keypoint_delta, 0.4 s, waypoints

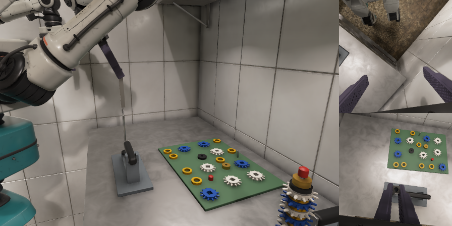R -174 82 750, 40 91 13, 32 0 -95, 13. L -473 72 937, 0 100 0, -92 0 39, 128. Base. Camera 1272, 0 29 96, 100 1 0

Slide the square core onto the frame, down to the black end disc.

R500510500501500496499500504 L499500500 B500500500
